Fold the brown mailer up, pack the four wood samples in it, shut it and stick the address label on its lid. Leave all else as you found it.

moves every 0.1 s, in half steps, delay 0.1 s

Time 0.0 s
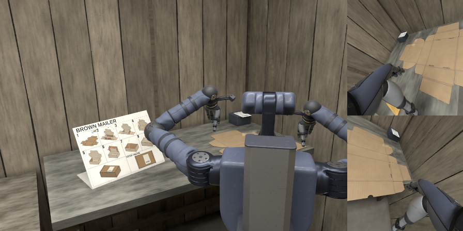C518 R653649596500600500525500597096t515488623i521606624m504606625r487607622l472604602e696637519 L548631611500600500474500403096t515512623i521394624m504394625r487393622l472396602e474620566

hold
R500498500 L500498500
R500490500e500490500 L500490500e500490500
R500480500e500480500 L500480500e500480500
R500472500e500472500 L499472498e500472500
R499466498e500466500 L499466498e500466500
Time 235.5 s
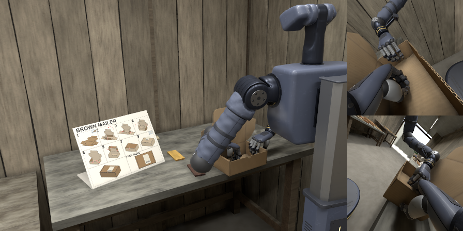C518 R605677615474596486417470453004t516538622i522557624m504558624r488560620l473563609e702622598 L572680603514599496413510451001t516459622i521441625m504444624r488440622l473438609e522635520

R492506497517502470500t502524489m501495497r500499500
R492508497516502468500 Lt499506502
R492512497517500466500
R492514497516500468500
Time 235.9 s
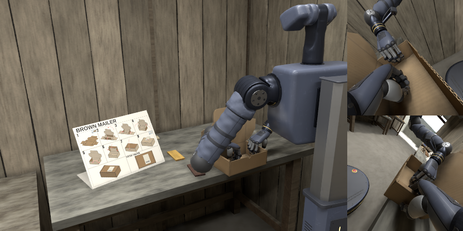C518 R605677615497600499412496452004t516539622i522557624m504558623r488560620l473561609e697617604 L572680603514599496413510451001t516459622i521441625m504444624r488440622l473438609e522635520

R495514498510500480500
R498514501
hold
Ri499490497r500499500l500499500
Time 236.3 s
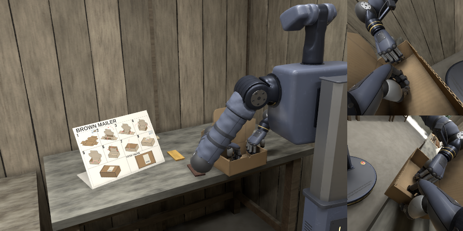C518 R605677615508600505413509452004t516538623i522557623m505557622r488559620l473561609e695616606 L572680603514599496413510451001t516459622i521441625m504444624r488440622l473438609e522635520

hold
hold
R499510503497500504500 L499478494501498502500
R501504502495500509500 L501442488504496505500
R504500503493500510500 L502418490508494503500t500503501i500499501m500498501
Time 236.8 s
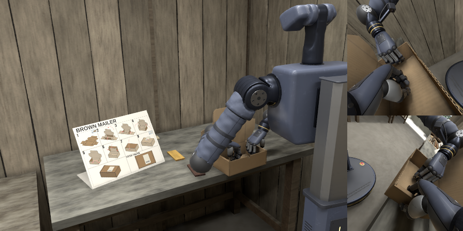C518 R604677615504600503412505452004t516538623i522557624m505558622r488559620l473560609e696616605 L572674602512599498414510450007t515464624i521441625m504442625r488440622l473438609e521634518

R504496503493500510500t502525489i499487495m500493498r500499500l500499500 L503414488508494503500m500499500
L504414489508496503500
R501500502501500502500 L497420488506496504500t500504500i500497500m500497500r500497500l500497500
R491500518500496500500 L457452483503502505500t500512500i500489500m500488500r500491500l500491500
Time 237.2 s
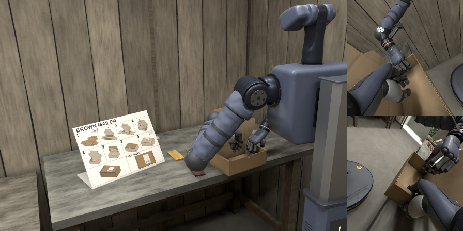C518 R604676615500600500412500452004t516539623i522558624m504558623r488559621l473560609e698617604 L572655599509599505416510447011t515466625i521440626m504440625r488440622l473437609e516631517

R481500535500490500500i498486494m500491496r500497499l500499500 L416486477500512504500t500520500i500481500m500485500r500486500l499483500
R476500542500488500500 L398502475497514504500t500525500i500476500m500476500r500481500l498476500
R474500543500490500500 L395502474497514504500t500522499i500478499m500481500r500477500l500481499
R476502544502490499500 L397502473497514504500m500484499
